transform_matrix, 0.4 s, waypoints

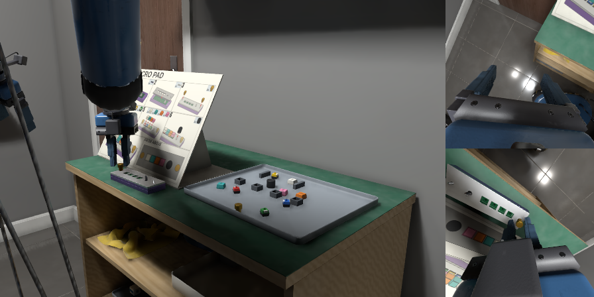R 499 75 48, 0 0 -100, -33 94 0, 22. L 445 350 148, 44 16 -88, -12 -96 -24, 94. Camera -311 -495 329, 91 32 -25, 33 -94 0
right matrix: -0.943 -0.334 0.003 0.499 -0.334 0.943 0.000 0.075 -0.003 -0.001 -1.000 0.048; gripper: 0.022
left matrix: 0.889 -0.118 0.442 0.445 -0.208 -0.965 0.161 0.350 0.408 -0.235 -0.882 0.148; gripper: 0.094

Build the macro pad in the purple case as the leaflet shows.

right matrix: -0.957 -0.289 0.003 0.499 -0.289 0.957 0.000 0.075 -0.003 -0.001 -1.000 0.048; gripper: 0.000
left matrix: 0.889 -0.118 0.442 0.445 -0.209 -0.965 0.161 0.350 0.408 -0.235 -0.882 0.148
